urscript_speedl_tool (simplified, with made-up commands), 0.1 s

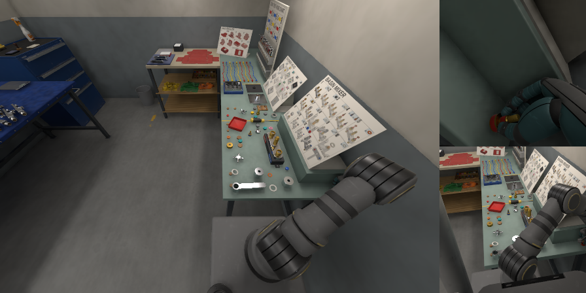R 584 690 311, 19 98 -1, 8 0 100, 5, tips 13 30 104, 20 49 105, 5 46 104. Base. Head 0 50. Camera 1516, 0 77 64, 100 0 0

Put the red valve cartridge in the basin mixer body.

speedl(in_tool([-0.006, 0.001, -0.034, 0.00, 0.00, 0.00]), a=5)
rq_move(255)
set_thumb([-0.008, 0.015, -0.007])
set_index([0.000, 0.000, 0.000])
set_middle([0.000, -0.017, -0.006])
set_base([0.000, 0.000, 0.00])
set_head([0.00, 0.00])
